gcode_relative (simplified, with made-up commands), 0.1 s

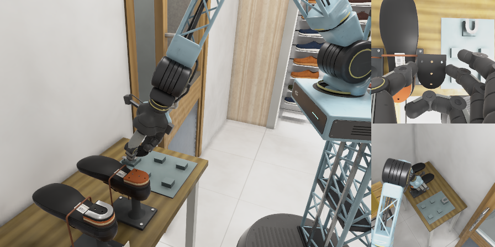R 710 223 203, 39 -19 -90, -37 -93 4, 48, tips 0 -39 177, 30 51 178, 0 32 178, -30 -25 119. Camera 514 920 648, 7 -89 -45, -100 -9 3

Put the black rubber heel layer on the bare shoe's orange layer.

G91 G1 X-3.6 Y20.1 Z-1.9 A0.0 B0.0 C0.2 S33.2
